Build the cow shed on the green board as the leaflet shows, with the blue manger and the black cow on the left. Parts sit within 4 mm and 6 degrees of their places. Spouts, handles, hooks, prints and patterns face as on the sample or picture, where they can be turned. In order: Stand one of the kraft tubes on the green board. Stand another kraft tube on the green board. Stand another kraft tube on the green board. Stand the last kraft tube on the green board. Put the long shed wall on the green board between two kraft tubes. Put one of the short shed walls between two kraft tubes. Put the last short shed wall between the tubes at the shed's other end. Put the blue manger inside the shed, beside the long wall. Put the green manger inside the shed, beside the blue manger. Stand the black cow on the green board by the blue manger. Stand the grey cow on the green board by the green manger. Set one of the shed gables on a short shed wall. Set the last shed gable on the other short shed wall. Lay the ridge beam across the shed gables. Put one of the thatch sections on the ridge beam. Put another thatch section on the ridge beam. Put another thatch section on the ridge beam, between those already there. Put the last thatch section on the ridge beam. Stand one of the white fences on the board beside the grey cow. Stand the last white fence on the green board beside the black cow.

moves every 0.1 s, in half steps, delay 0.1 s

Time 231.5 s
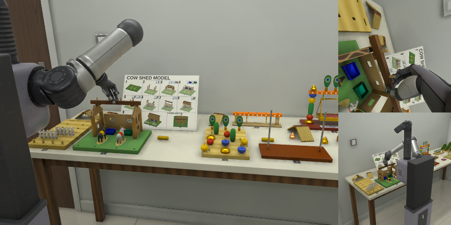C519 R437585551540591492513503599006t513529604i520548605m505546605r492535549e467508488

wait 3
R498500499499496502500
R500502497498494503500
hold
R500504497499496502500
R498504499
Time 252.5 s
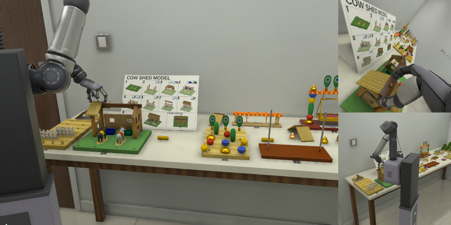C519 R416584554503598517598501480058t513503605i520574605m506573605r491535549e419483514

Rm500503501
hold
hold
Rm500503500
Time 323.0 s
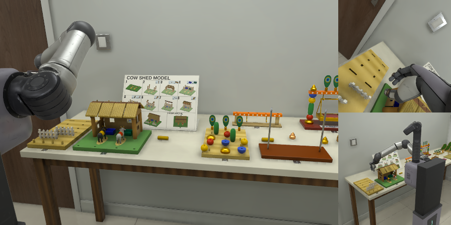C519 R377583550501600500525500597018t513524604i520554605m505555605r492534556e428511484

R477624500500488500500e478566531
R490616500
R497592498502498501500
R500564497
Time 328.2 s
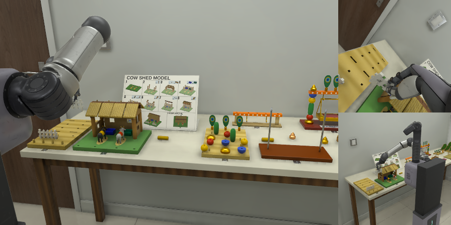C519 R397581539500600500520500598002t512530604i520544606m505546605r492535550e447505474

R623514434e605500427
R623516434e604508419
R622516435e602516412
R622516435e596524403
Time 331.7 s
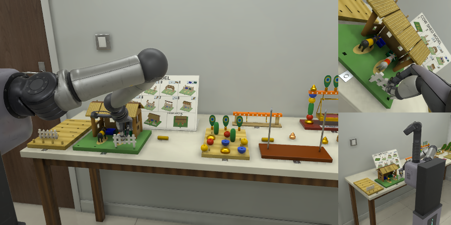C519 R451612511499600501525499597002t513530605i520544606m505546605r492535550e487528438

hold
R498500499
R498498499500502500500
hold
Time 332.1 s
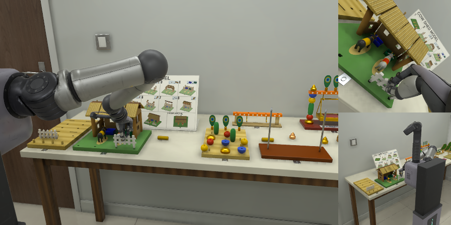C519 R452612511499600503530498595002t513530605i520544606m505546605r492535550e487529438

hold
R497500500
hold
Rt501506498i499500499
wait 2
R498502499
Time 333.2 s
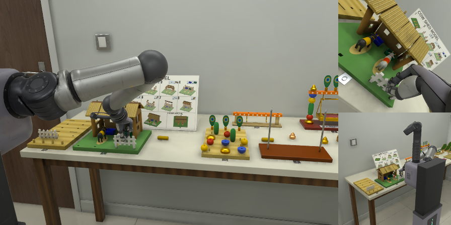C519 R451613511498600502530499595002t512530604i519544606m505546605r492535550e487529439

hold
hold
R497510500501502498500t502509497i500498498m500497499
R497516500502502497500t503521491i499492495m499492496
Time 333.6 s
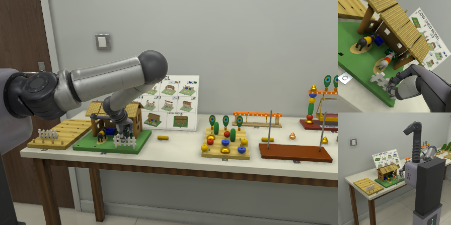C519 R451614511498600502530499595002t512531604i519544606m505546605r492535550e487530439

R497520500t506533482i497486492m499485492
R498520499500502497500t507537477i495483489m498482489r500501498
R498522499t506534478i495482489m499481488
R498522499t506530480i495479488m500480487
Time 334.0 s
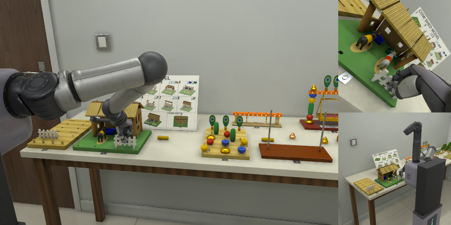C519 R451616511500600503531497595000t513537602i520545605m504547605r492535549e487531441

Rt505529481r500501498
Rm499481488
hold
R498510499
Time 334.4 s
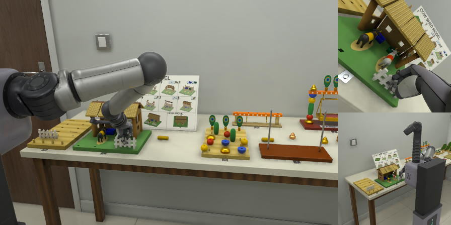C519 R451617511501600503531497595000t513537602i521545605m505546605r491537547e487531442

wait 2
R498510496507500501500
R492510494516500499500e512534479
R481514492517498501500e520568462
R491510493517498498500
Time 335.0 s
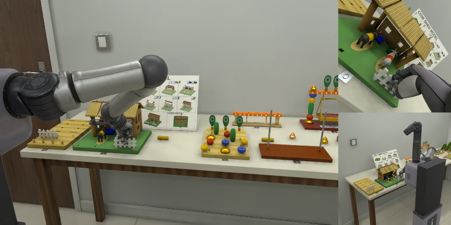C519 R451618510502600510531490595000t513537602i521545605m504546605r491537547e488536439

R498506493511500499500t506531480i494480490
R501504496
hold
R498504499500500500500
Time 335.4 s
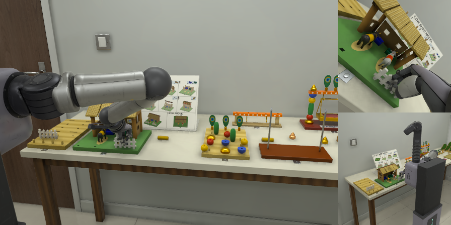C519 R451618510503599515530485594000t513538602i522546606m505547605r491537547e489541435

R500506500
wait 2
R498502499497500500500
R500500497496500502500
hold
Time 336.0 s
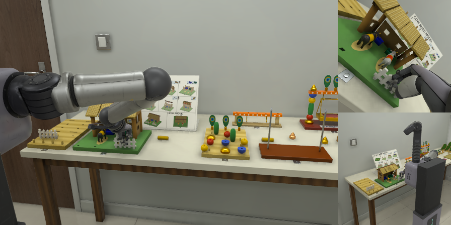C519 R451618510503599514530485594000t513538602i522546606m505547606r491537547e489540435

Re504536478
Re503536480
hold
hold
R498500496497502500500t504525486i494482491m499483490
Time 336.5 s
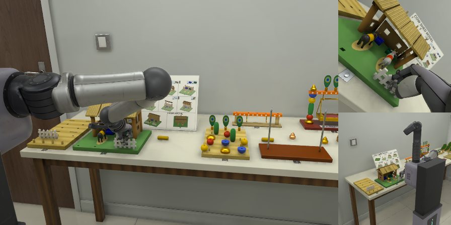C519 R451618510503599514530486594000t513538602i522546606m505547606r491537547e490540434

Rt502519490i495485493m499486492
Rt502515493i495487494m499488493
Rt501513494i495489495m499490494
Rt501511495i495490496m499491495
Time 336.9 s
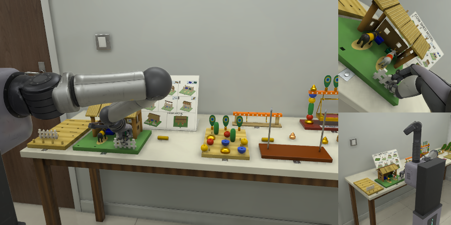C519 R451618509502599513531487594000t512537603i520546606m504547606r491537547e490540435

Rt502510496i498491496m501491495
Rt502509497i498492497m501492496
Rt501508497
Rm500493497
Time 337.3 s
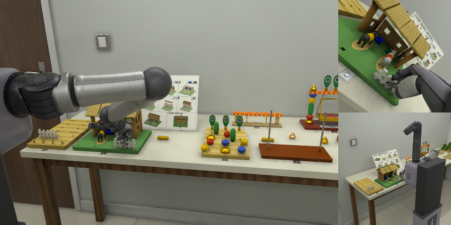C519 R451618509503599512531487594000t513536603i520547606m505547605r491537547e490540435

Rt501508497
Rm499494497
hold
Ri499491497m500495498
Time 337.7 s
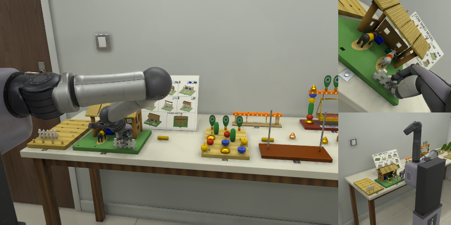C519 R451618509502599512531487594000t513535603i520547606m505547606r491537547e490540435

hold
R497500500
hold
Rt500504499i498496499m500498499
Rt499500500i499500500m499500500
Rt500499500i500502500m500502500
Rt500497500i500503500m500503500
Rt500496500i500504500m500505500
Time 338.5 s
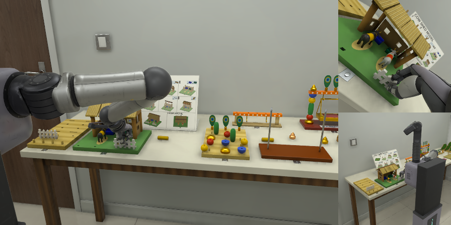C519 R451618509502599512531488594003t513533604i521550606m505548605r491537547e489540435

R499500502t500492500i500507499m500508500r500499502
Ri499505499r500499504
Rt500495501m500503500r500499504
Rt500497501i499500500r500499505
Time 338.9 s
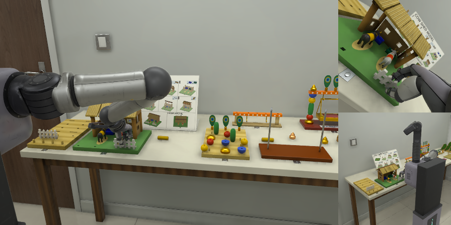C519 R451618509502599512531488594017t513526604i520555605m505556605r492535550e489540435

Rr500499504
Rr500499504
hold
hold
R497476500
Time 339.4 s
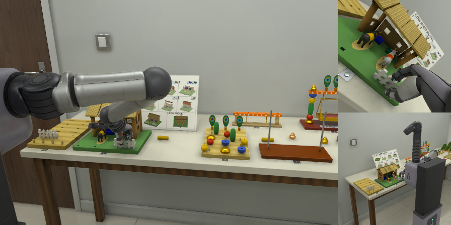C519 R451618509502599512531488594018t513524605i520555606m505555605r492534555e489540435

R497452500
R497422500
R492406501
R463406512498498499500
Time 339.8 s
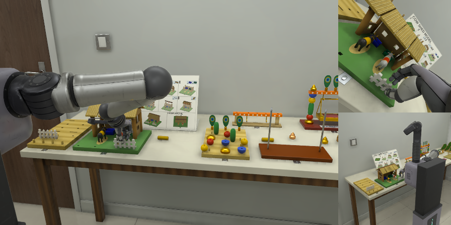C519 R451610509502599512531487594018t513524605i520555606m505555605r492534555e490538430

R429420523497496500500
R398446537496496499500
R378470542494496501500
R369488545494496501500
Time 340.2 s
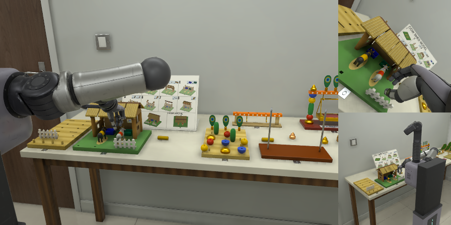C519 R440598513502599511529489595018t513524605i520555606m505555605r492534555e486529444

R366496545494494501500
R364500544494494501500e409478629
R364500544494494501500e405488616
R364500544496494502500e399496604
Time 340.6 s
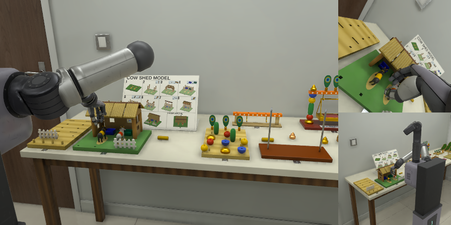C519 R418597521502600507527492596018t513524605i520555606m505555605r492534555e471524466

R363498545496494502500e392500593
R366498545496496502500e392502580
R366500545496496502500e386510571
R366500545496496502500e386514561
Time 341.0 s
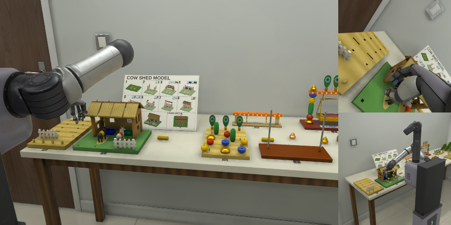C519 R396597529501600505524495597018t513524605i520555606m505555605r492534555e453524481

R364500544494494501500e383522553
R364500544
R368504542496494502500
R385522537
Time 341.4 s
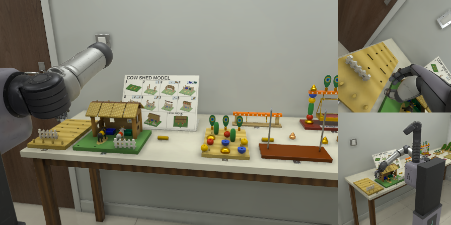C519 R374597536501600501522499598018t513524605i520555606m505555605r492534555e433527489

R405538530497496500500
R440552519e439548510
R470550509
R490534503
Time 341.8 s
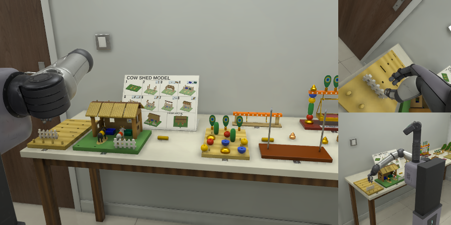C519 R359604541501600499520500598018t513524605i520555606m505555605r492534555e420534491

hold
R501506498
hold
hold
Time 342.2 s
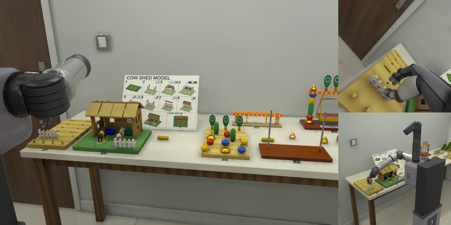C519 R358607541501600500520500598018t513524605i520555606m505555605r492534555e419536492

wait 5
R500498497
hold
hold
hold
R502518501
R502538501500500503500
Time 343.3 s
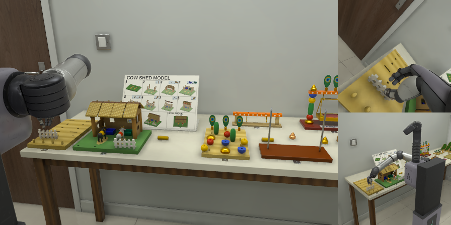C519 R358607541501600500520500598018t513524605i520555606m505555605r492534555e420536492

R502548501
R500544500
R500528500
hold
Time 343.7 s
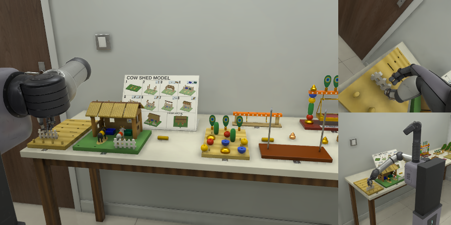C519 R359614542499600500520500598018t513524605i520555606m505555605r492534555e419540492

hold
Rt500504500i500495500m500495500
Rt500505500i500494500
Rt500505500i500494500m500494500
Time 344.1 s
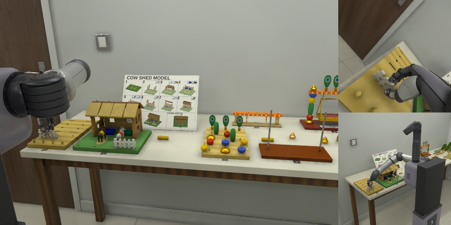C519 R359616542499600500520500598014t513526605i520552606m505553606r492534555e419540492

Rt500505500i500493500m500494500
Rt500505500i500494500m500494500
Rt500505500i500494500m500494500
Rt500502499i500497499m500499499
